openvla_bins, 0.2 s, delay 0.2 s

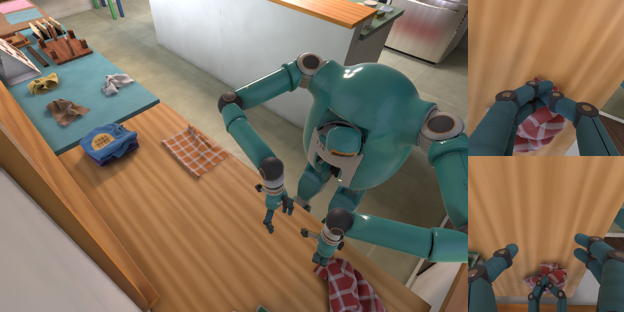R 157 221 967, 19 78 59, 65 -55 52, 80, tips 0 -49 146, 12 48 147, -12 48 146. L 281 332 919, 0 67 74, 42 -67 61, 0, tips 0 -2 140, 12 2 142, -12 -1 143. Base. Camera 1761, 0 -67 -74

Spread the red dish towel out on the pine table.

128 128 128 128 128 128 162 128 128 128 128 128 128 128 128 128 129 128 131 128 133 134 35 128 134 129 128 123 129 128 123 129 128 128 128
